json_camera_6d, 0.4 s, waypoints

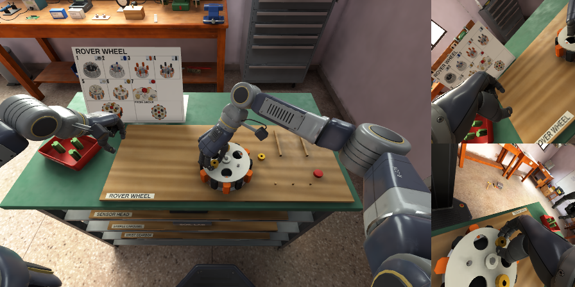R -3 62 639, 1 62 79, -83 44 -34, 18, tips 14 30 124, 24 64 125, 6 63 126, -10 40 64, -21 39 58. L -294 -4 591, 0 61 79, -27 76 -59, 23, tips 15 -20 125, 15 -73 126, 7 -44 74, -10 -40 66, -21 -39 60. Base. Head 0 52. Camera 638, 0 -61 -79
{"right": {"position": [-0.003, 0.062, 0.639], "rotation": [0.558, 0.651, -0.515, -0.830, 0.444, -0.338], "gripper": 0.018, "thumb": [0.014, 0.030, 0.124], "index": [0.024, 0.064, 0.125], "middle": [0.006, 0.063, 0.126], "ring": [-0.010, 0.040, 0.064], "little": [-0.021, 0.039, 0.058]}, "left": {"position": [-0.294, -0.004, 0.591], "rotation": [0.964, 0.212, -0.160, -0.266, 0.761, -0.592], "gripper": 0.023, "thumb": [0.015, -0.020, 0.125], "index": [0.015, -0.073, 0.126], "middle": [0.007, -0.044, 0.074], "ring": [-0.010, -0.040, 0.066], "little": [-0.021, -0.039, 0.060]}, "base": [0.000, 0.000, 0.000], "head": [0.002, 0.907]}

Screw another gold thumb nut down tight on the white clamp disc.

{"right": {"position": [-0.003, 0.062, 0.639], "rotation": [-0.205, 0.774, -0.600, -0.979, -0.159, 0.130], "gripper": 0.003, "thumb": [0.017, 0.052, 0.116], "index": [0.022, 0.052, 0.122], "middle": [0.006, 0.052, 0.121], "ring": [-0.010, 0.040, 0.060], "little": [-0.020, 0.040, 0.054]}, "left": {"position": [-0.294, -0.003, 0.591], "rotation": [0.964, 0.211, -0.160, -0.265, 0.762, -0.591], "gripper": 0.023, "thumb": [0.015, -0.020, 0.125], "index": [0.014, -0.073, 0.126], "middle": [0.006, -0.043, 0.074], "ring": [-0.010, -0.040, 0.066], "little": [-0.021, -0.039, 0.060]}, "base": [0.000, 0.000, 0.000], "head": [0.003, 0.907]}
